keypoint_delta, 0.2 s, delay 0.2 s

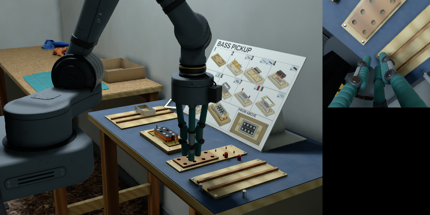R 72 421 937, 0 100 1, 90 -1 44, 22. Base. Camera 493, 0 31 95, 100 1 0

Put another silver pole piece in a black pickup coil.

R519511437499501499499501499 B500500500
